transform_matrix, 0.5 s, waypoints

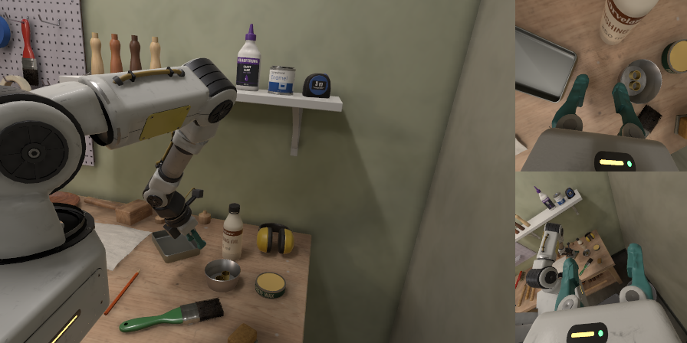R 360 -58 647, 29 89 -34, 93 -34 -12, 72. L 120 626 96, 34 38 -86, 76 -65 1, 36. Camera 338 -107 552, -8 95 -31, 99 11 8
right matrix: 0.225 0.931 0.287 0.360 0.285 -0.344 0.895 -0.058 0.932 -0.120 -0.343 0.647; gripper: 0.072
left matrix: 0.553 0.759 0.344 0.120 0.656 -0.651 0.382 0.626 0.514 0.014 -0.858 0.096; gripper: 0.036

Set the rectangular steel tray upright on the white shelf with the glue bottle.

right matrix: 0.225 0.931 0.287 0.360 0.284 -0.344 0.895 -0.057 0.932 -0.120 -0.342 0.647
left matrix: 0.615 0.664 0.426 0.069 0.544 -0.748 0.380 0.656 0.570 -0.002 -0.821 0.084
